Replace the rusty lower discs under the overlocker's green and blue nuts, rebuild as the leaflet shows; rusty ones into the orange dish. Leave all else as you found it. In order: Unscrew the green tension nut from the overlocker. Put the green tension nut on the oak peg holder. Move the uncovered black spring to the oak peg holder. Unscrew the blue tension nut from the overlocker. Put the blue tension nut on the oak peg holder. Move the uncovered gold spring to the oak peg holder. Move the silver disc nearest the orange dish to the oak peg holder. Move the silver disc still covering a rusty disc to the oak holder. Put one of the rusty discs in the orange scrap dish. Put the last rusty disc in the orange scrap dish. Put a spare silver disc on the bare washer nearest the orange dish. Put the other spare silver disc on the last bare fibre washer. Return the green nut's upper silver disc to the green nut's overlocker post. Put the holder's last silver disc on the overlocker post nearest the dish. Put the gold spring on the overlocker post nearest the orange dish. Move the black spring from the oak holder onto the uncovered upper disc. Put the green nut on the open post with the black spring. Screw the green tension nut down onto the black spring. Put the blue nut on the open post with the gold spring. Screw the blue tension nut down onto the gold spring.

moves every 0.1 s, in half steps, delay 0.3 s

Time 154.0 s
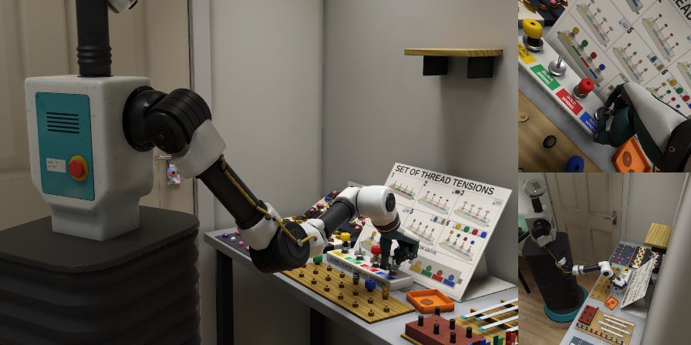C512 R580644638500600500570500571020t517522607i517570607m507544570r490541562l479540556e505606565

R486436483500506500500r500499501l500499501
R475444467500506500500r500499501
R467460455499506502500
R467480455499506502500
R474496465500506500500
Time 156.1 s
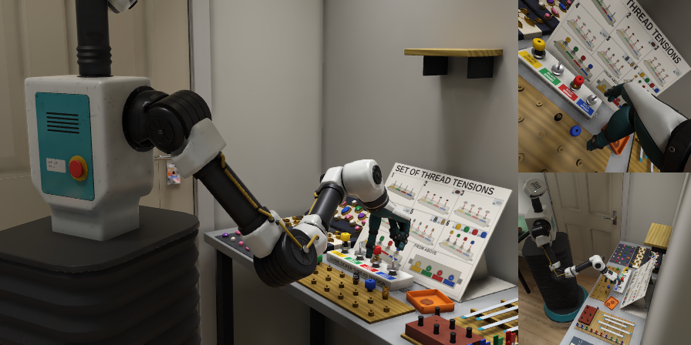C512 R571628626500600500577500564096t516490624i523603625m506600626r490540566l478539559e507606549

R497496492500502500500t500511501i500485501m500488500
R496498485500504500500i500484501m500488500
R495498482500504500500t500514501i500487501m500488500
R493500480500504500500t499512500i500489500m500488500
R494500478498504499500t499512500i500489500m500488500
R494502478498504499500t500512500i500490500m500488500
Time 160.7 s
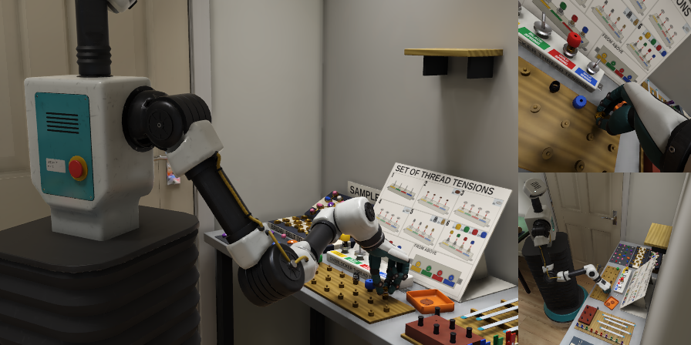C512 R569647611500600500586500551009t515533625i524557626m506557626r490540566l479539559e501609534

Rr500500497
Rr500500497l500500498
hold
R499494502r500501498l500501498
R499490502
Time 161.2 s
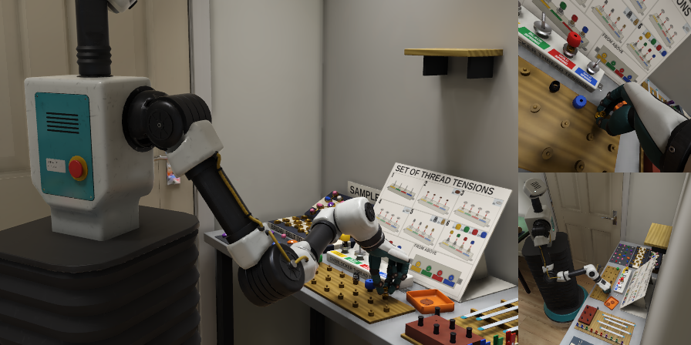C512 R569647611500600500586500551008t515534624i524557626m506556626r490540562l479539556e500609534

R497480501
R497468501r500501499
R499454506
R503438519
R511432540
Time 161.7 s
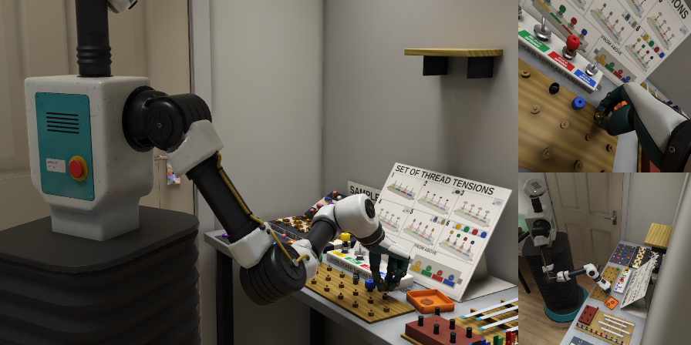C512 R569644611500600500586500551008t515534625i524557626m506557626r490541560l479540554e502608533

R522438566
R528458582
R528476586
R523492573
R519502558
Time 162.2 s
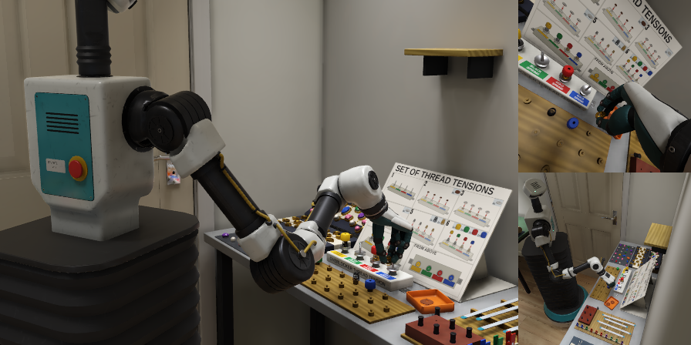C512 R574629624500600500586500550008t515534625i524557626m506557626r490541559l479540554e506607552

R510508537
R505510519
R499508506
hold
hold
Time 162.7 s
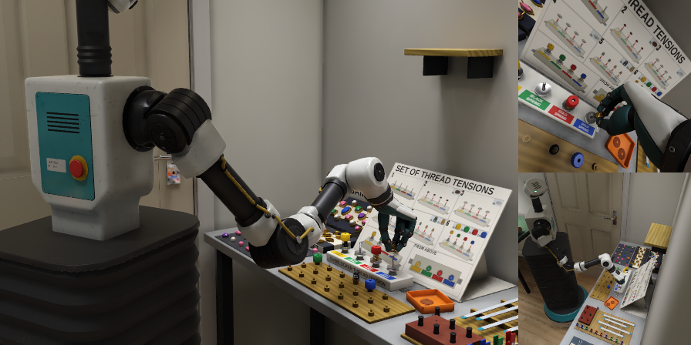C512 R579631638500600499586501551008t515534625i524557626m506557626r490541559l479540554e504605570

hold
hold
hold
R496496498
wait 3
R498502499
R498512499
R498518499
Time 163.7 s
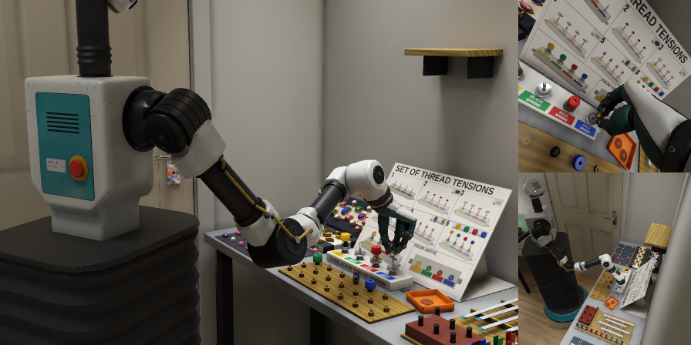C512 R578631638500600500586500551008t515534625i524557626m506557626r490541559l479540554e504606570

R498520499
R496518498
R496514498
R498508499
R498508499
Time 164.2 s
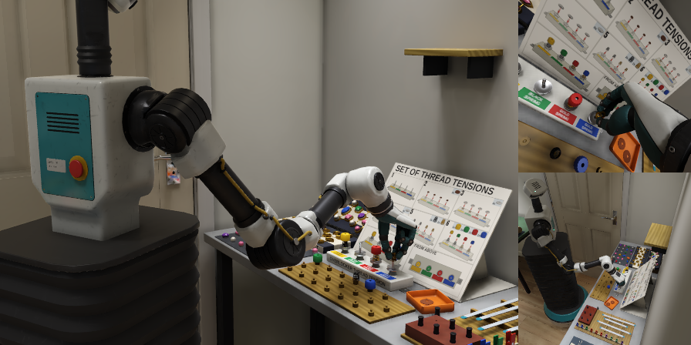C512 R579636638500600500586500551008t515534625i524557626m506556626r490541559l479540554e503606570

R498508499
R498506499
hold
R496498498
hold
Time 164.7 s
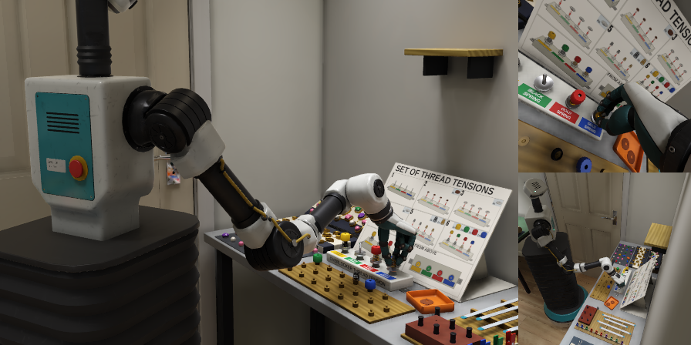C512 R579640638500600500586500551008t515534625i524557626m506556626r490541559l479540554e502607570

hold
R497496501t501505499i499497499
R497494501t500502500i500499500m500499500
Rt500499500i500501500m500501500
R498492499t500497500i500503500m500504500
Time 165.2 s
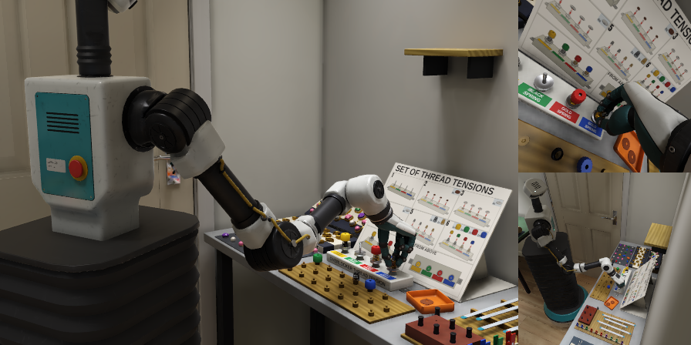C512 R579640638500600500586500551008t515534625i524557626m506556626r490541559l479540554e502607570

R498486499t500495500i500505500m500505500
R498478499t500492499i500510499m500511499r500500502l500500502
R496466498t500496499i500507499m500508499r500498503l500499504
R494458499m500504500r500498503
R483460499r500499503
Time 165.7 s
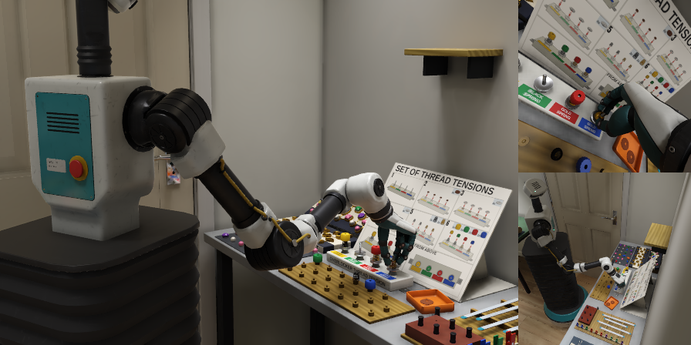C512 R579638638500600500586500551020t515528625i524563626m506563626r490541560l479540554e503607570

R467470497l500500502
R442484493i500499500r500500502
R423496491
R415516490r500500502
R421536490
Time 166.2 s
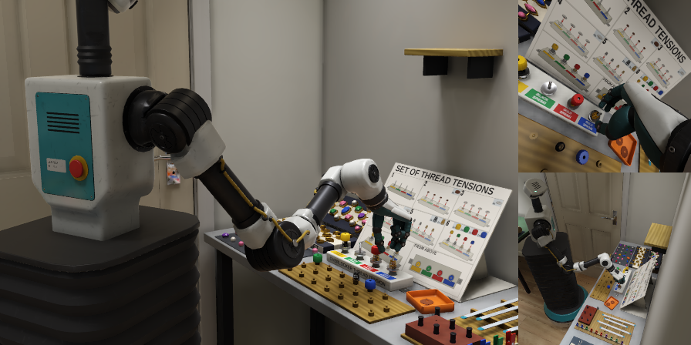C512 R572630637500600500586500551026t515526624i524567625m506567626r491540564l478539559e501608568

R444550493r499501501
R467554497
R486548498
R496540500
R497526501
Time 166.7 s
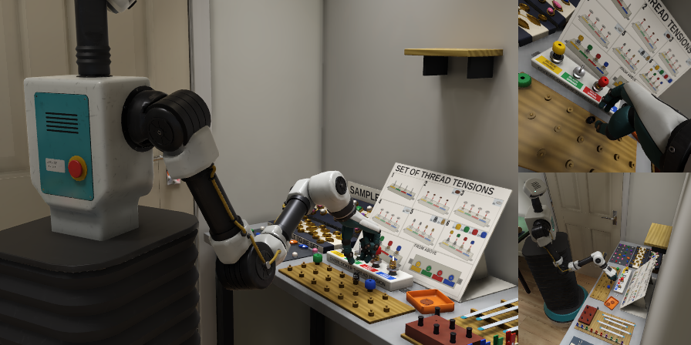C512 R555640635500600500586500550025t515526624i524566625m506567626r490540566l478539559e486616564

R497514501
hold
R498498499
hold
hold
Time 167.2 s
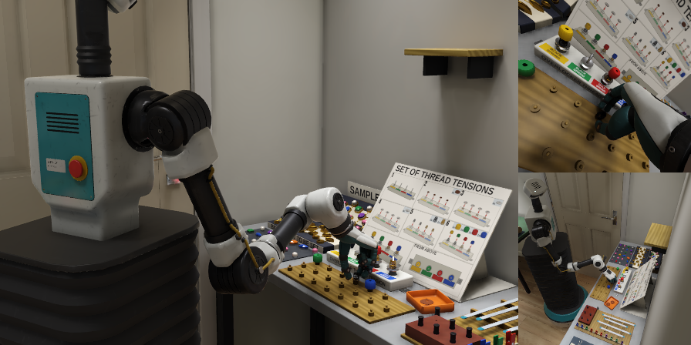C512 R555647635500600500586500551025t515526624i524566625m506567626r490540566l478539559e484617563

Rt500504500i500496500m500494499
hold
Ri500496500m500494499
Rt500503500i500496500m500496500
Rt500503500i500496500m500496500
Rt500503500i500496500m500496500
Rt500503500i500496500m500496500
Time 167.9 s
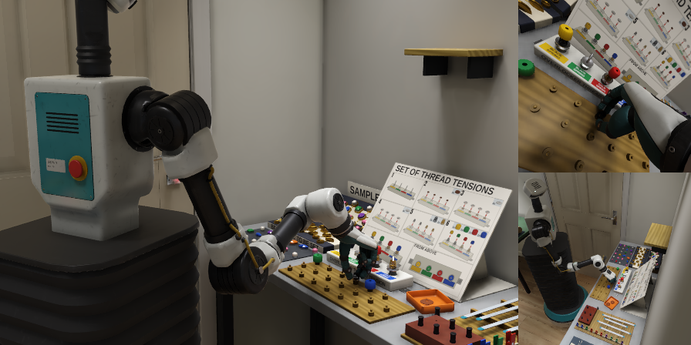C512 R555647635500600500586500551016t515530624i524562625m506560625r490540566l478539559e484617563

Rt500499500i500496500m500501500
Ri500495500
Ri500495500
Rt500505499i499499499m500497499r500500499
Rr500500497l501500498
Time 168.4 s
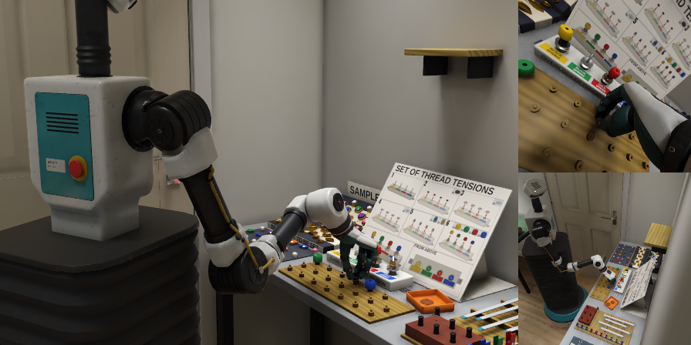C512 R555647635500600500586500551011t515531624i524556625m506558625r490540566l478539559e484617563

Ri499500499
Ri499498499r500500497l501500497
hold
Rr500501498l500501498
hold
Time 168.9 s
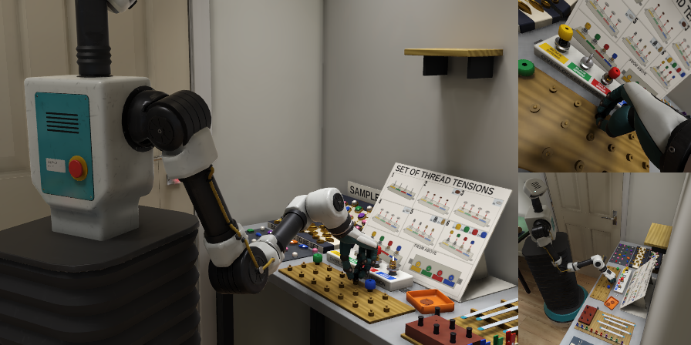C512 R555647635500600500586500551009t515533624i524556625m506557625r490540564l479539557e484617563

R497494501
R497490501
R497480501
R498468499
R499452506
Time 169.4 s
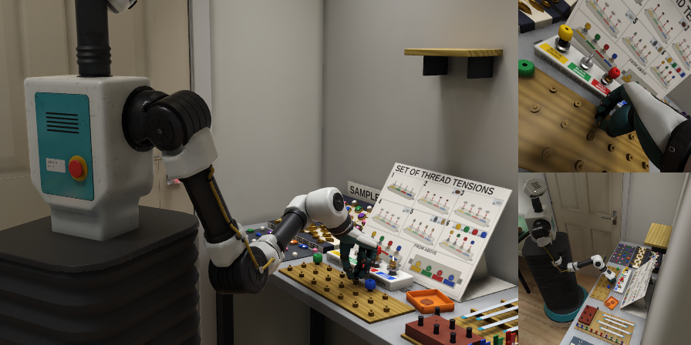C512 R555647635500600500586500551009t515532624i523556625m506557625r490541561l479540555e484617563

R502438520
R508432547
R515440576
R518456590t499504499i500499500r500501499
R519474593
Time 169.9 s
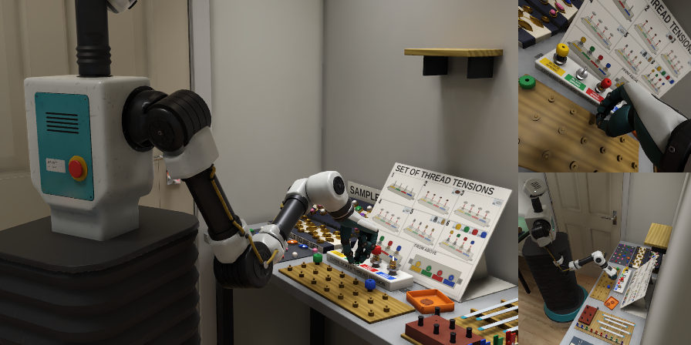C512 R556634640500600500586500551009t515532624i523556625m506557625r490541561l479540555e488614570

R516492583
R512502564t500504499i500498499m500497499
R508508543t500505499m500496499r500500499l500500499
R503510523
R501508509t500504499i500499500m499497499
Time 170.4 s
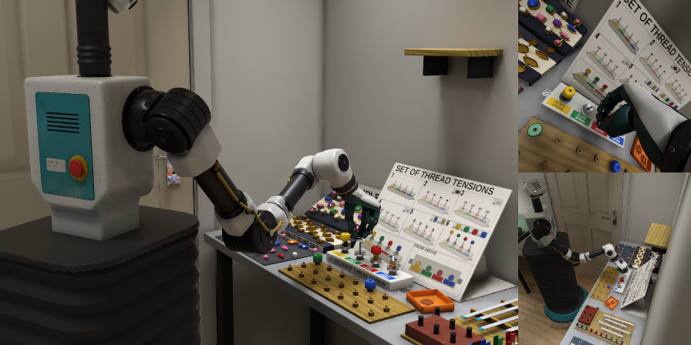C512 R561629663500600499586501551009t515533624i524556625m506557625r490542561l479540555e490603593

hold
Rl501500501
hold
hold
R498504499
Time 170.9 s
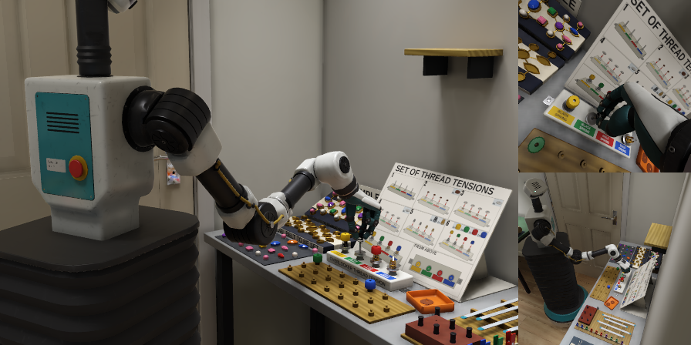C512 R562631666500600500586500551008t515533624i524556625m506557625r490541560l478540554e490602595

R498512499
R497518501
R497520501
R497518501
R498512499
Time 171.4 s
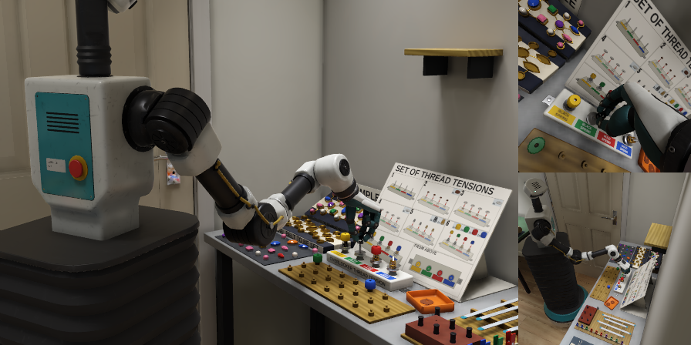C512 R562634666500600500586500551008t515533624i524556625m506557625r490541560l479540555e490602595

R498510499
R496510498
R496508498
R498506499
R498502499
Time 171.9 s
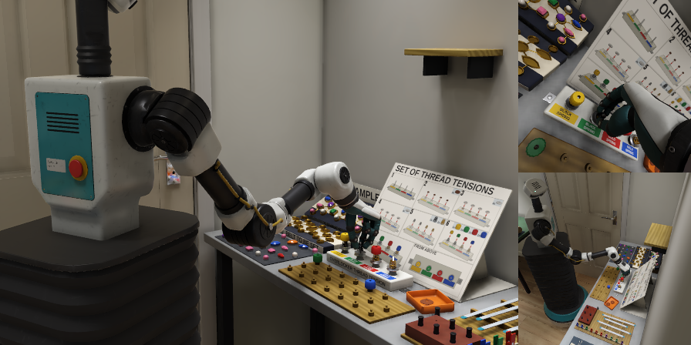C512 R562638666500600500586500551008t515533624i524556625m506557625r490541560l479540555e489602594

hold
hold
hold
R497496501t500503500m500498499
Rt500501500i500499500m500499500
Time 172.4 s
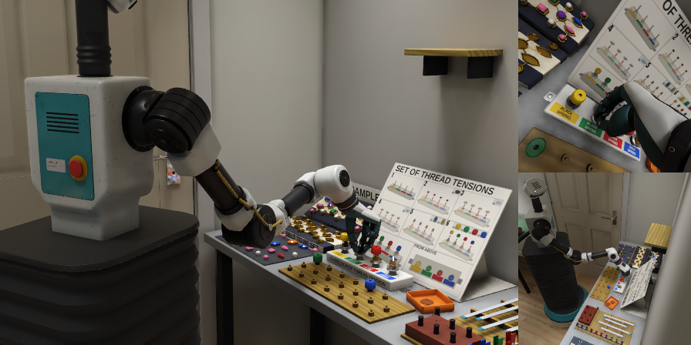C512 R562640666500600500586500551009t515533624i524555625m506557625r490541560l479540555e489603594

R498494499t500499500i500501500m500501500
R496492498t500497500i500504500m500503500
R496486498t500495500i500506500m500505500
R496478498t500489500i500514500m500513500r500500502l500500502
R498466499t500493500r500498503l500499503
R496458500t500497500r500498503l500498503
R480458502r500499503l500499503
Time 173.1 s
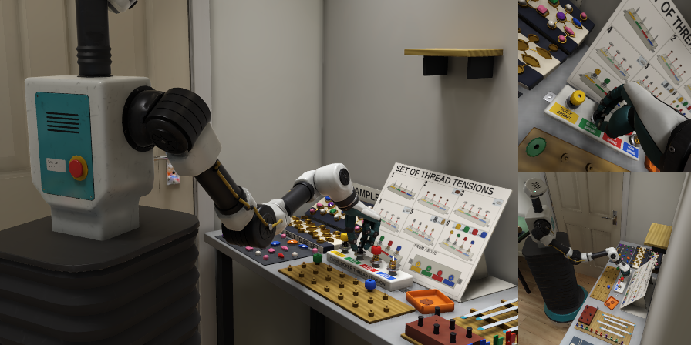C512 R562638666500600500586500551018t515528625i524560625m506561625r490541560l479540555e489603594

R460464507m501500500
R430478511r500500502
R409496515r500500502
R401520518
R408540517
